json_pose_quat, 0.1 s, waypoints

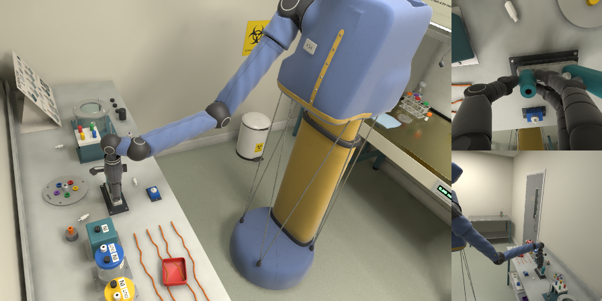R 925 -200 80, -1 -2 -100, -29 -96 2, 25, tips 0 -25 176, 15 22 177, -15 23 178. Base. Camera 1231 767 1137, -52 -58 -62, -81 57 14
{"arm": {"position": [0.925, -0.200, 0.080], "rotation": [0.011, 0.989, -0.148, -0.001], "gripper": 0.025, "thumb": [0.000, -0.025, 0.176], "index": [0.015, 0.022, 0.177], "middle": [-0.015, 0.023, 0.178]}, "base": [0.000, 0.000, 0.000]}

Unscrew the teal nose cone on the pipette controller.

{"arm": {"position": [0.922, -0.200, 0.080], "rotation": [0.011, 0.962, 0.271, 0.002], "gripper": 0.011, "thumb": [0.000, -0.006, 0.168], "index": [0.015, 0.006, 0.171], "middle": [-0.015, 0.007, 0.172]}, "base": [-0.001, 0.000, 0.000]}
